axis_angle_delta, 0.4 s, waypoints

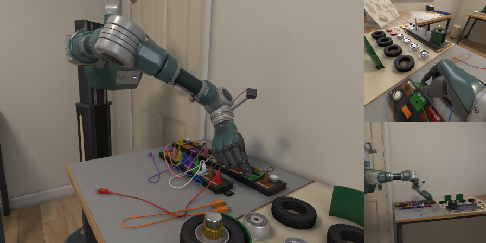R 677 -152 50, 54 5 -84, 10 -100 0, 0, tips 15 37 125, 16 57 126, 6 44 66, -10 42 59, -22 41 54. Base. Camera 810 -708 293, -50 84 -21, 86 52 3

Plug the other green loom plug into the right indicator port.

position: 0.5 -0.6 0.0; rotation: -0.02 0.07 1.00 17.4; gripper: 0.0; thumb: 0.1 0.7 -0.2; index: 0.1 -0.8 -0.2; middle: 0.0 0.1 0.0; little: 0.0 0.0 0.0
base: 0.0 0.0 0.0
